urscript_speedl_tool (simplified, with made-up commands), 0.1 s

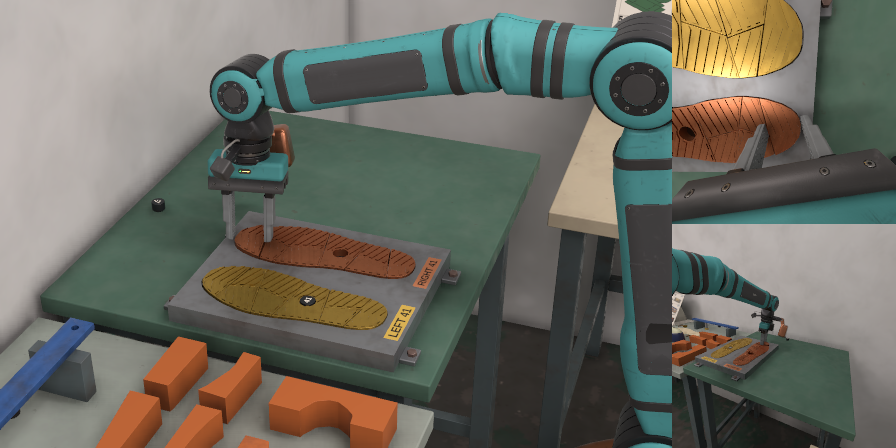R -137 883 1427, -2 99 -11, -99 -1 14, 46. Camera 930, 0 52 85, 100 1 0

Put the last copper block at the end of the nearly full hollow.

speedl(in_tool([0.000, 0.000, 0.000, 0.00, 0.00, 0.00]), a=5)
rq_move(117)
